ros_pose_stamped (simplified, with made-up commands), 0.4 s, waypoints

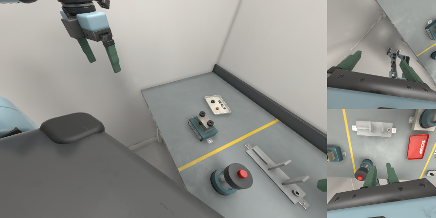R 373 -229 1035, 0 0 -100, -31 -95 0, 28. L 369 381 1128, 0 0 -100, 0 -100 0, 110. Base. Camera 186 42 1290, 56 35 -75, 53 -85 0
right_pose: {position: {x: 0.3726, y: -0.2293, z: 1.0346}, orientation: {x: 0.987, y: -0.159, z: 0.000, w: 0.000}}
right_gripper: {position: 0.0284}
left_pose: {position: {x: 0.3690, y: 0.3810, z: 1.1276}, orientation: {x: 1.000, y: 0.001, z: 0.000, w: 0.000}}
left_gripper: {position: 0.1100}
base: {forward: 0.0000, left: 0.0000, turn_left: 0.000}

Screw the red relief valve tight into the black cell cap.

finished: true
